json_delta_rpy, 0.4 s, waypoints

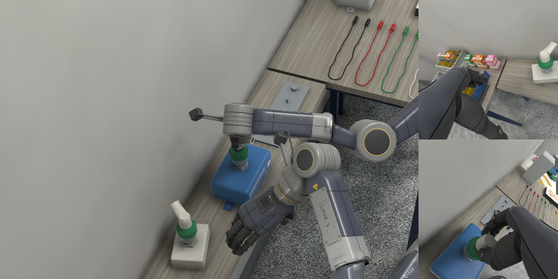R 631 -37 176, 13 1 -99, 12 -99 0, 21, tips 15 28 124, 24 63 125, 6 65 125, -10 43 56, -22 42 51. L 480 271 275, 7 -4 -100, -77 -63 -3, 96, tips 15 12 123, 21 -106 124, 4 -106 125, -13 -107 122, -28 -104 102. Base. Camera 185 1020 1497, 29 -59 -75, -94 -33 -11

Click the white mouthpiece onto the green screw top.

{"right": {"position": {"x": 0.0, "y": 1.0, "z": -23.3}, "rotation": {"roll": 0.1, "pitch": 0.3, "yaw": 0.1}, "grip": 0.05, "thumb": {"thumb_x": 3.0, "thumb_y": 27.8, "thumb_z": -10.1}, "index": {"index_x": -2.0, "index_y": -13.0, "index_z": -4.0}, "middle": {"middle_x": -0.9, "middle_y": -13.6, "middle_z": -5.1}, "ring": {"ring_x": -0.1, "ring_y": 0.3, "ring_z": -0.2}, "little": {"little_x": 0.7, "little_y": -0.7, "little_z": 0.6}}, "left": {"position": {"x": 0.7, "y": 0.0, "z": -0.4}}}
